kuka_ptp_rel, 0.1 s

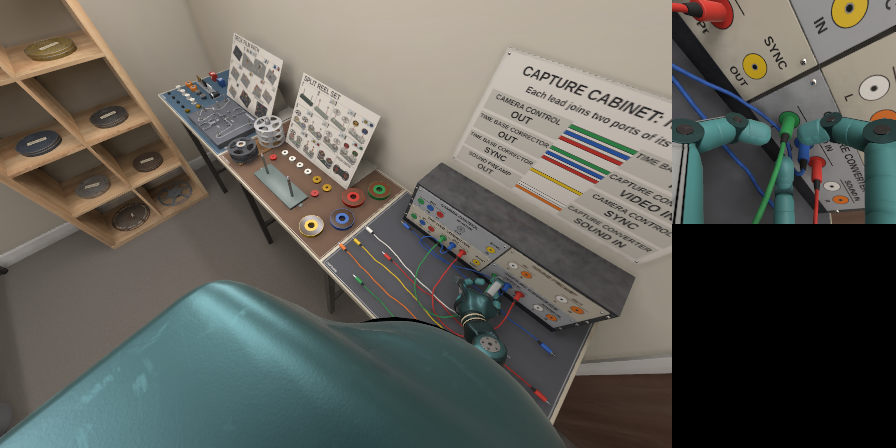R joints 31 4 87 59 -70 -3, 576 -122 917, 98 -7 -20, 4 -87 49, 30, tips 0 -22 136, 19 11 137, -22 13 137. Torso joints 732. Base. Camera 82 48 1614, 40 37 -84, 68 -73 0

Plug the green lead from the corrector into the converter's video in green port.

PTP_REL {A1 0.86, A2 -1.09, A3 3.49, A4 -1.92, A5 -3.29, A6 2.28}
GRIP(32.3)
SET_thumb({thumb_x 0.0, thumb_y -3.2, thumb_z 0.0})
SET_index({index_x 2.7, index_y 1.0, index_z 0.3})
SET_middle({middle_x -1.1, middle_y 0.0, middle_z -0.3})
